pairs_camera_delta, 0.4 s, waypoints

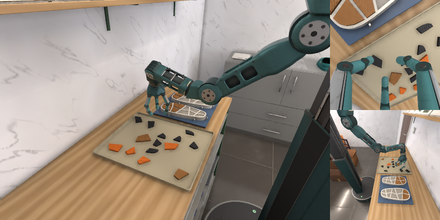R -38 2 1011, 6 89 45, 8 45 -89, 61, tips 0 -39 153, 34 20 153, -33 19 153. Base. Camera 622, 1 -86 -51

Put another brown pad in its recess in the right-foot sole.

position x=-46 y=+58 z=-57 rotation rx=+2.6 ry=-26.8 rz=-14.0 grip=+1 thumb thumb_x=+0 thumb_y=+0 thumb_z=+0 index index_x=+0 index_y=+0 index_z=+0 middle middle_x=+0 middle_y=+0 middle_z=+0 | base forward=+0 left=+0 turn_left=+0.0
